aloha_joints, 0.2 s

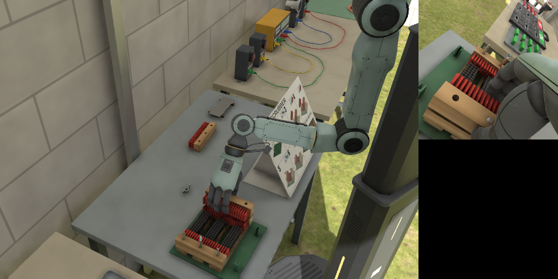R joints -50 -8 107 34 -84 -65, 209 345 926, -2 -1 -100, -45 89 0, 51, tips 19 21 149, 28 91 150, 5 91 150, -16 91 145. Torso joints 834. Base. Camera -508 935 1942, 63 -45 -63, -57 -82 1
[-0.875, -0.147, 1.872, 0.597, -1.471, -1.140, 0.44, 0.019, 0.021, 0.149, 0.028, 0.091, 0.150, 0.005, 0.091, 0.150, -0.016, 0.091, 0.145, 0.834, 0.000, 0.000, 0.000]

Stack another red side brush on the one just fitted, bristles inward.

[-0.872, -0.149, 1.850, 0.599, -1.451, -1.156, 0.45, 0.019, 0.021, 0.149, 0.028, 0.092, 0.150, 0.005, 0.092, 0.150, -0.016, 0.092, 0.145, 0.834, 0.000, 0.000, 0.000]
